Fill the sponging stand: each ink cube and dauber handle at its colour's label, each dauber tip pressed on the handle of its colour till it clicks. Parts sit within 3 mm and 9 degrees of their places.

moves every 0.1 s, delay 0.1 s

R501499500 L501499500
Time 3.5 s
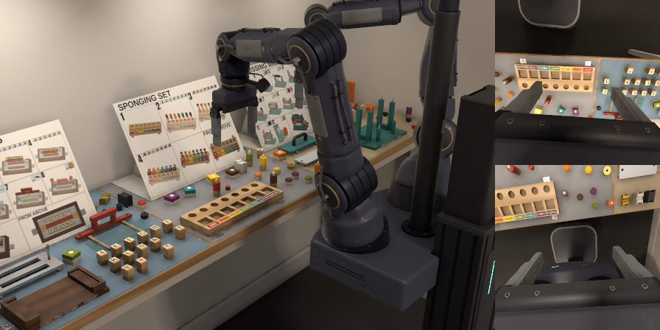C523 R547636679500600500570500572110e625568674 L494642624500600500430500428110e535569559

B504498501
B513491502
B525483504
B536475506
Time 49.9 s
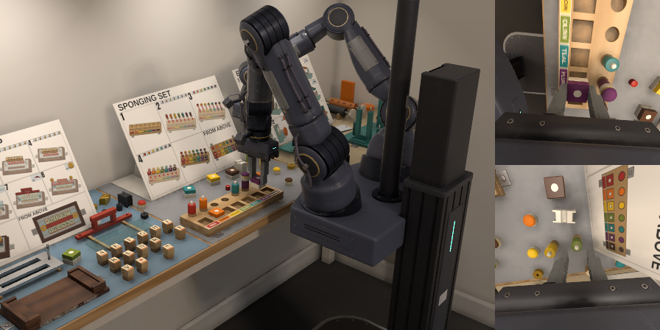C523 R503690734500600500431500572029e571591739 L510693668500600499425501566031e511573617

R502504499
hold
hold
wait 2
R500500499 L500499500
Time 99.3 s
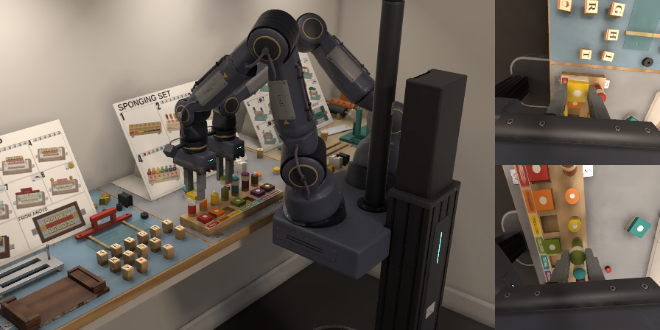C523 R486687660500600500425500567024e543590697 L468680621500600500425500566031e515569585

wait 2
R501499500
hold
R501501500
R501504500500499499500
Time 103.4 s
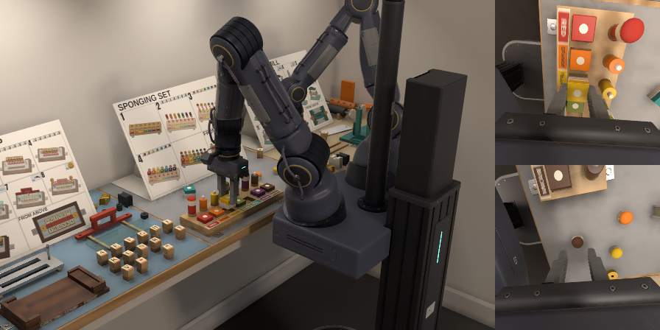C523 R534692698500600500431500572032e583574717 L488695644500600500425500566031e495575595

hold
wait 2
R500500500500501500500
hold
hold
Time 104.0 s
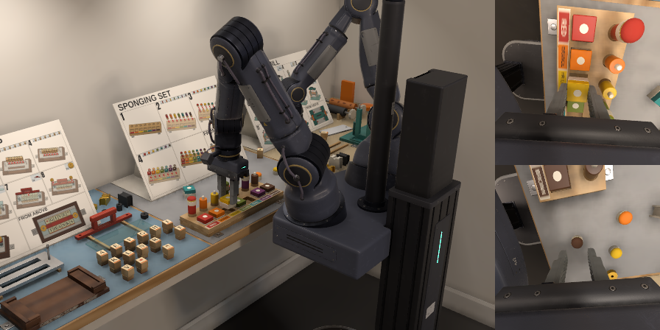C523 R534692698500600500432500573032e582574717 L489695644500600500425500566031e495575595

hold
R501510499 L500503499500499500500
R501522498500499500500 L500506499
R501528498e473512505 L500509500
R501526499e475512504 L501510500
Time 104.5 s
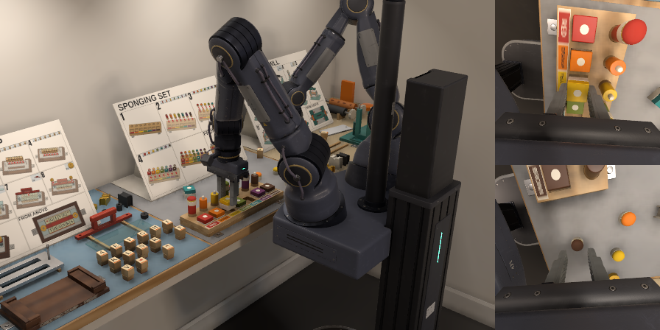C523 R534696698500600500431500573032e578576718 L488696643500600500425500566031e494576596

R502522500 L501510500
R501517500 L501509499
R501509500 L501505499
hold
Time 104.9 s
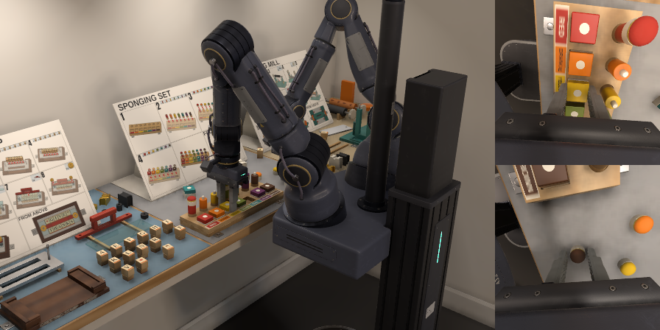C523 R534706698500600500431500572032e569580718 L488701643500600500425500566031e490578598

L501500500
R501499500501500500468
hold
hold
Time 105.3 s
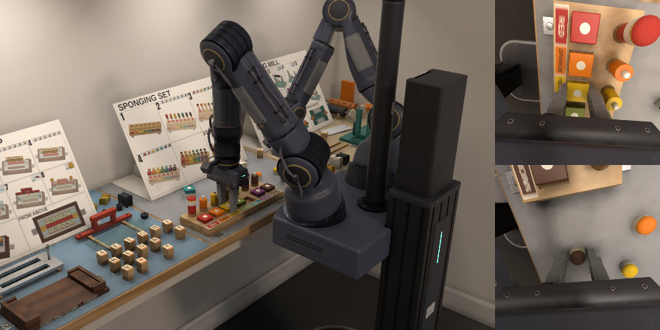C523 R534706698500600500431500572032e568580718 L488701643500600500425500566031e490578599

hold
hold
hold
hold
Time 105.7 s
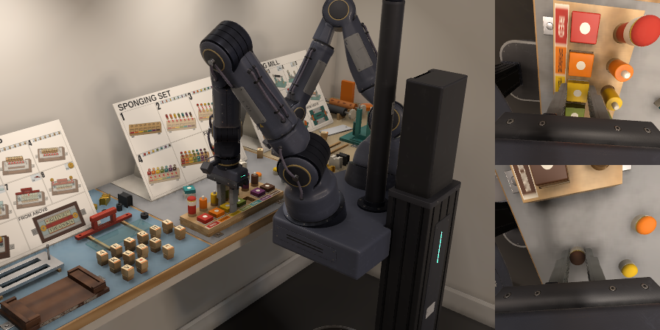C523 R534706698500600501431500572024e568580718 L488701643500600500425500566031e490578599

hold
L501500500500500500510
L501500500500500500508
hold
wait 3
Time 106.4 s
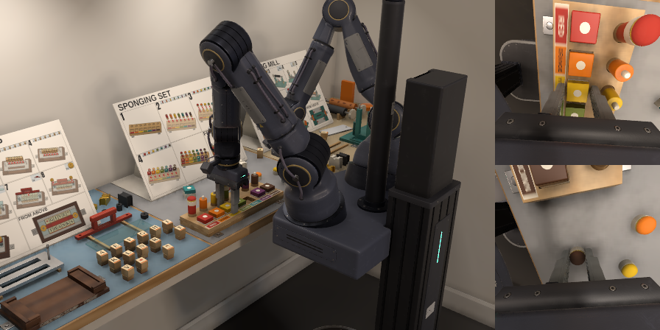C523 R534706698500600501431500572024e568580718 L488701644500600500425500566039e490578599

R501495500 L501494499
R501486500 L500486500
R499474499 L499475502
R497464497 L498466505
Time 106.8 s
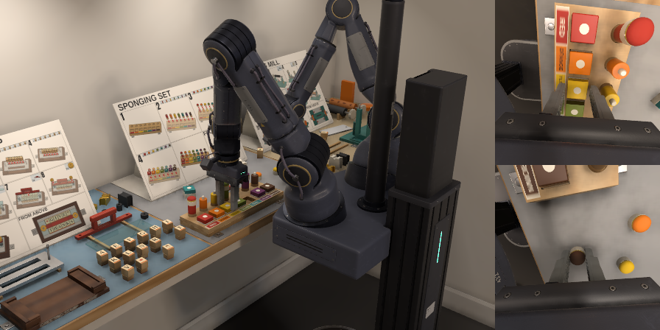C523 R534703698500600501431500572024e570579718 L488698644500600500425500566039e492577597

R487464492500499500500 L496465511500504500500
R471469484500498500500 L492468519500510500500
R458480477499497500500 L487478526500516500500
R451490474499495500500 L482489531500518500500
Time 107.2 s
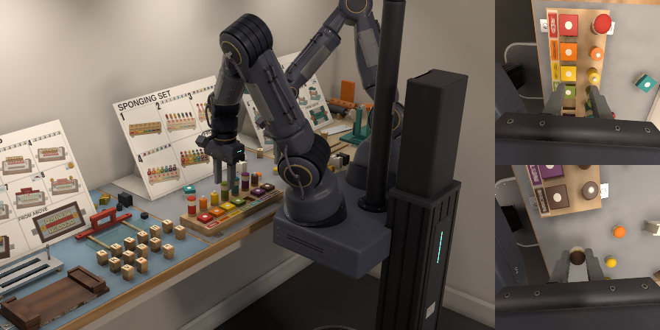C523 R525689694500600501430499571024e578575717 L485684649500600500431500572039e500573593

R456497476500495500500 L478498532500519500500
R466499481500496500500 L475500530500519500500
R479499487 L474499528500519500500
L473499528500519501500
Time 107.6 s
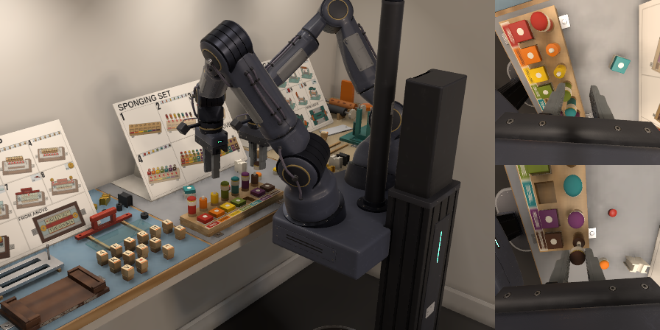C523 R508687684501600500425501566024e564580713 L475683662500600500454500589039e490578599

R499500499 L470504529500514501500
L467510531501507501500
L472517526
L483522516500500500500
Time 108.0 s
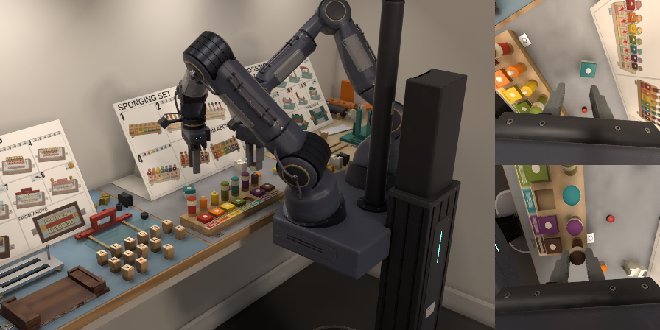C523 R507688684500600500425500566024e562581713 L462686675500600500469500595039e479586608

L494518506
L499509501
hold
hold
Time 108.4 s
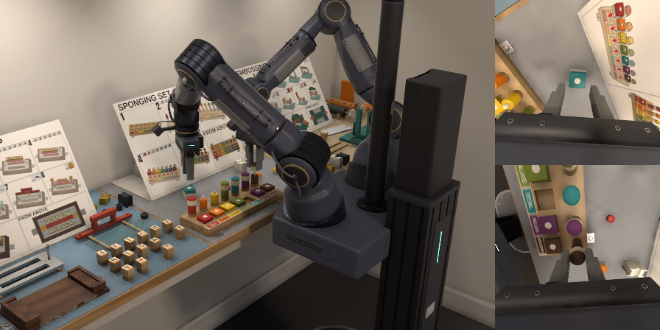C523 R507688684500600500425500566024e562581713 L459692677500600500469500595039e474591613

hold
hold
R501502500501500500500 L501508500
R501505500 L501518500
R501509500501499499500 L501523500
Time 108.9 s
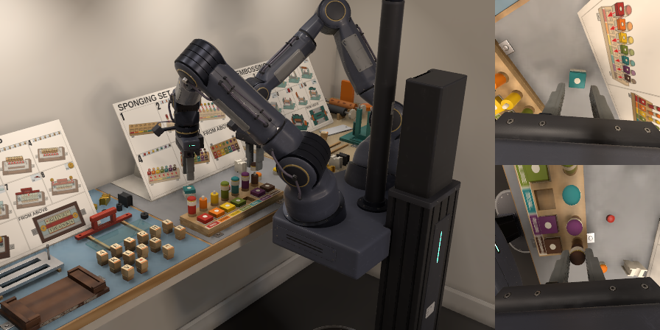C523 R507688684500600500425500567024e562581712 L459693677500600500469500595039e474592613

R501510500 L501521500
R501510500 L502518500
R502511500 L501513500
R502510500 L501507500
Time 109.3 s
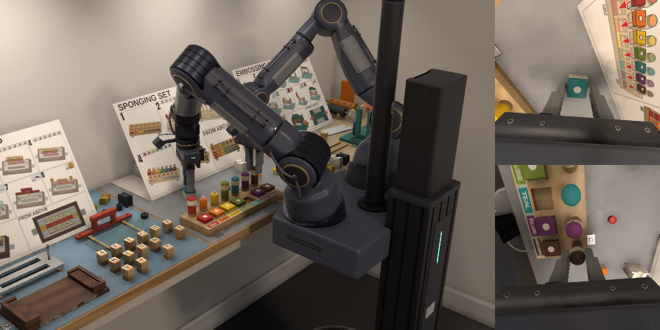C523 R507691684501600502425500566024e559582712 L459702677500600500469500595039e471596616

L500502500
hold
L501499500500500501461
L501499500
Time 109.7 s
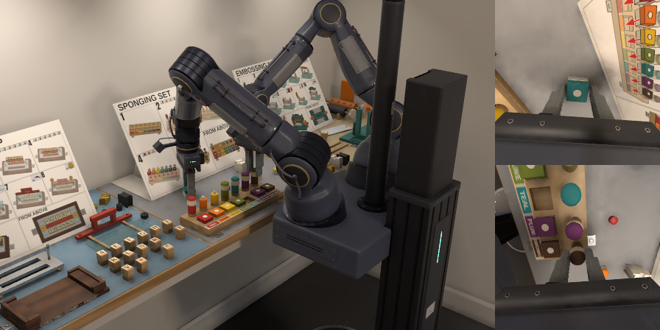C523 R507692684501600501425500566024e559583712 L459704677500600500469500595039e470597617

hold
hold
hold
hold
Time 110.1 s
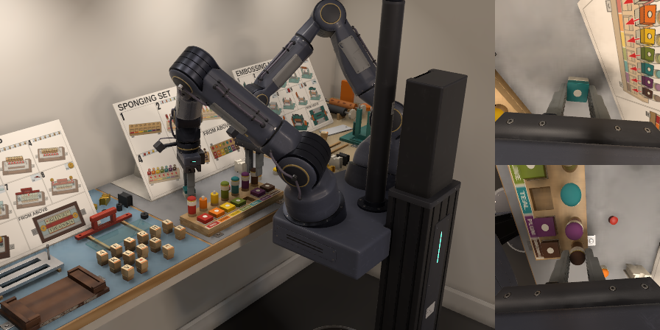C523 R507692684501600501425500566024e559583712 L459704677499600500469500595031e470596617

hold
R502503500
R502501500
R502500500
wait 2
R501500500500500500510
R501499500500500500508 L501498500
L501492500
L501483500
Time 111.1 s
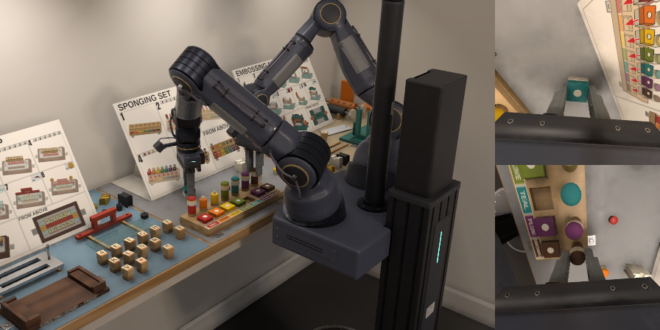C523 R507692684501600501425500566024e559583712 L459704677499600500469500595031e470596617

L501472500e506491489
L502466499
L507460494
R501498500 L514458488
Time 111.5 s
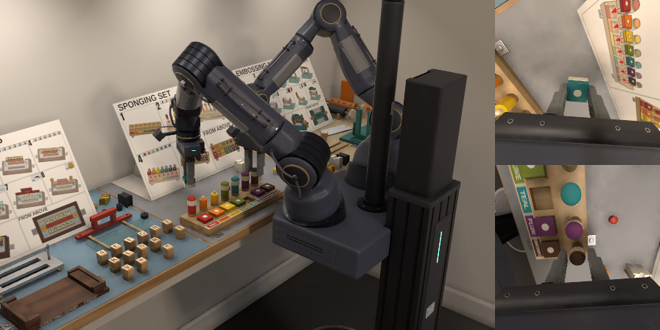C523 R507692684501600501425500566032e559583712 L459694677499600500469500595031e473592613

R501491500 L525467478
R502483501500501501500 L533479471500499499500
R506478510500502501500 L536489471500495499500
R512479521500502500500 L534496474500490500500
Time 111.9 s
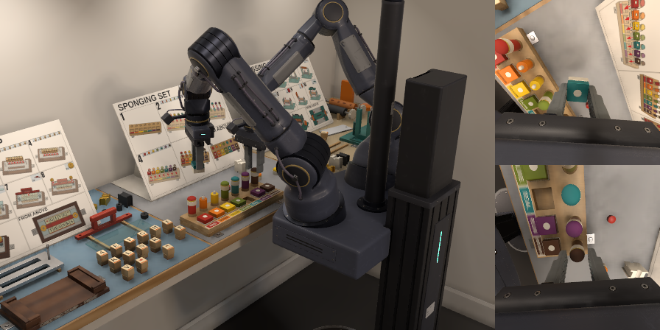C523 R507688684501600501425500566032e561581712 L468680669499600500468499595031e484582603

R519486534500502500500 L534499479500486500500
R525495543499503500500 L535499484499483500500
R528499549499503500500 L537499490499482499500
R527501549500503501500 L536500494500482499500
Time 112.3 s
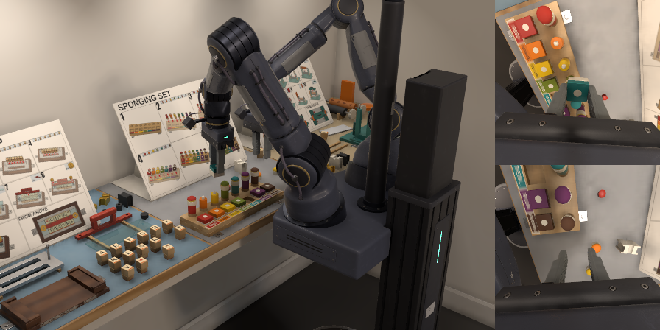C523 R514683697501600501427500569032e574577717 L483679660499600500451499587031e495575597

R526506547 L537504497500482500500
R523512540500502500500 L535509500500483500500
R514519524500502500500 L527522502500487500500
R505523509500502500500 L520533502500491499500
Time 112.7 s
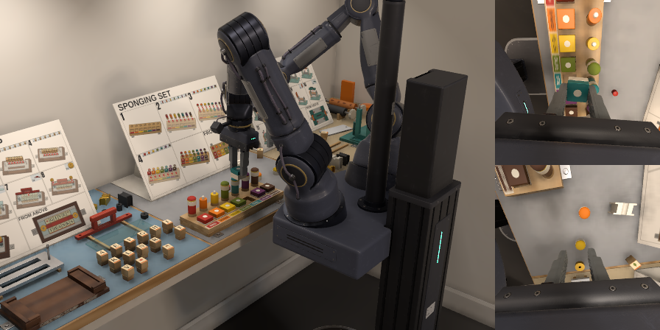C523 R524685716500600500430500571032e585577723 L497681659499600500431499572031e499573598

R500516500 L511533501
L505526499
L502514499
L501505499
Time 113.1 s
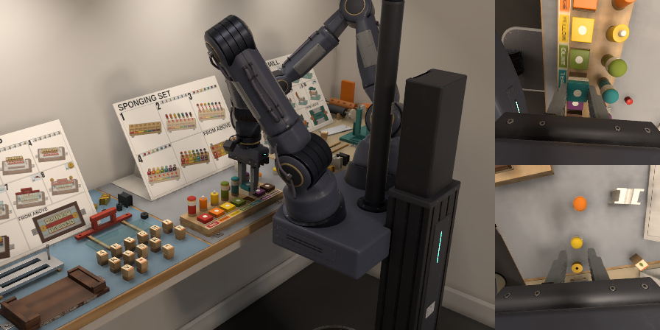C523 R525692719500600500431500572032e582579725 L503694660500600499425500566031e491577609

hold
hold
R500511499 L500502500
R500522499 L500505500500499501500
